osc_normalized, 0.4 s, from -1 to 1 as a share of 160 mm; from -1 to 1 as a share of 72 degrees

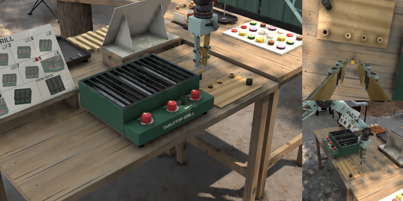R 929 -201 95, 0 0 -100, 0 100 0, 34. Base. Camera -402 1243 1043, 66 -55 -51, -65 -76 -2

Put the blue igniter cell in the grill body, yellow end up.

[0.000, -0.001, -0.175, 0.000, 0.000, 0.000, 0.61, 0.000, 0.000, 0.000]
